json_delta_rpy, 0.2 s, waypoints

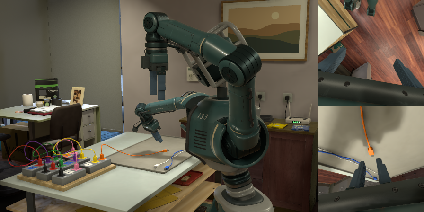R 117 -728 82, -48 -17 -86, 35 -94 0, 25. L 305 178 471, 0 0 -100, 0 100 0, 110. Base. Camera 533 1310 633, -20 -96 -17, -98 20 -1

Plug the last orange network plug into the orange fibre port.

{"right": {"position": {"x": -9.2, "y": -4.5, "z": -13.0}, "rotation": {"roll": -2.3, "pitch": 5.6, "yaw": -0.1}, "grip": 0.25}, "left": {"position": {"x": 0.1, "y": -0.1, "z": -0.2}}, "base": {"forward": 0.1, "left": -0.1, "turn_left": 0.0}}
